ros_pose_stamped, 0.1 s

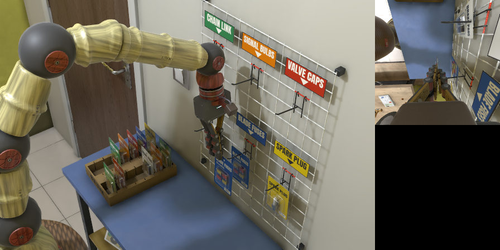R 589 47 328, 4 -17 -98, 97 25 -1, 0. Base. Camera 133 -851 1249, 29 71 -64, 92 -39 -1
pose: {position: {x: 0.5891, y: 0.0474, z: 0.3281}, orientation: {x: 0.611, y: 0.787, z: -0.056, w: 0.067}}
gripper: {position: 0.0003}
base: {forward: 0.0000, left: 0.0000, turn_left: 0.000}

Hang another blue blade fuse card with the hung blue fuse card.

pose: {position: {x: 0.5923, y: 0.0485, z: 0.3281}, orientation: {x: 0.611, y: 0.787, z: -0.053, w: 0.069}}
gripper: {position: 0.0000}
base: {forward: 0.0003, left: -0.0001, turn_left: 0.000}
